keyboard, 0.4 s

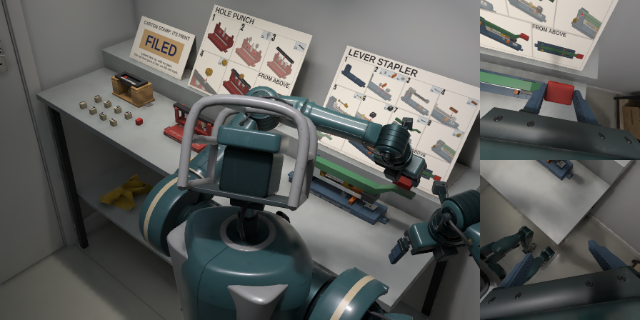R 376 780 775, -7 91 41, 98 -2 21, 105. L 417 790 1050, 39 80 45, 75 1 -67, 51. Base. Camera 966, 0 58 82, 100 -1 0

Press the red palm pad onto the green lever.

L> d3 f13 s1 x10
